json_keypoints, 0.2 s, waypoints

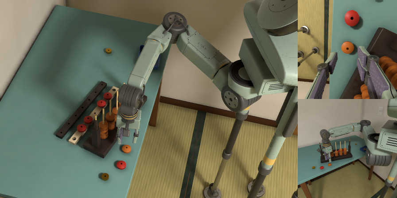R 635 -14 823, 0 -1 -100, 95 -31 0, 42. Base. Camera 886 1045 2300, -19 -63 -75, -98 21 7
{"arm": {"points": [635.3, -12.8, 942.8, 605.8, -4.0, 822.8, 664.5, -23.3, 822.8]}, "base": [0.0, 0.0, 0.000]}

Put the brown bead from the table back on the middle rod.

{"arm": {"points": [634.6, -12.9, 940.8, 605.6, -4.0, 820.6, 664.4, -23.2, 820.9]}}
